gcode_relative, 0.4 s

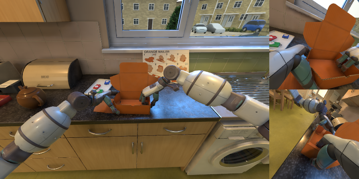R 732 -93 24, 0 0 -100, 3 100 0, 4, tips 25 46 151, 31 70 150, 7 70 146. L 747 96 26, -2 -79 -62, -100 3 -1, 119, tips 17 17 147, 28 -141 143, 6 -140 150. Base. Head 0 34. Camera 228 0 488, 83 0 -56, 0 -100 0

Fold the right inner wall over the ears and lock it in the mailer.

T1 G91 G1 X0.0 Y0.0 Z0.0 A0.0 B0.0 C0.0 S0.0
T1 M100 (thumb) -1.2 4.2 -2.4
T1 M100 (index) -0.4 -3.1 -1.7
T1 M100 (middle) -0.5 -3.3 -3.4
T2 M100 (thumb) 1.1 1.0 -0.9
